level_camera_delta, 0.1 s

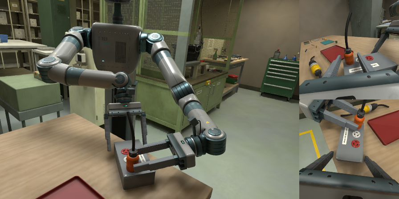R -52 413 619, 18 84 -52, -95 0 -32, 128. L -12 366 479, -96 20 -19, -20 0 98, 66. Camera 451, 3 33 94, 100 -8 0

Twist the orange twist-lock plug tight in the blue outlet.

R496464512500500500501 L535486507
